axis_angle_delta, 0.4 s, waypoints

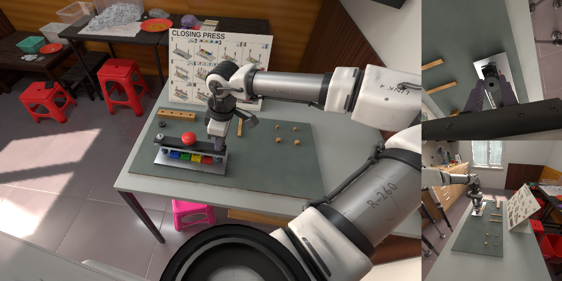R 615 105 930, 0 0 -100, -100 -1 0, 28. Base. Camera 242 22 1414, 60 18 -78, 29 -96 0

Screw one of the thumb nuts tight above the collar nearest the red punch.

position: 0.1 -0.1 0.2; rotation: -0.25 -0.40 0.88 0.3; gripper: 4.3
base: 0.0 0.0 0.0
